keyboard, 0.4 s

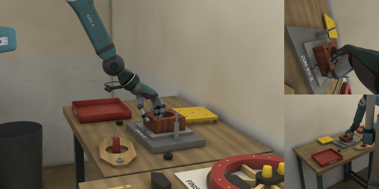R 38 427 1351, 27 90 -34, 79 0 61, 33, tips 15 23 124, 24 71 126, 7 71 125. Base. Camera 1361, 0 24 97, 100 0 0

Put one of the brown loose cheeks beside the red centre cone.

> f2 w1 x26 thumb 1 6 -2 index -1 -4 -1 middle -1 -3 -1
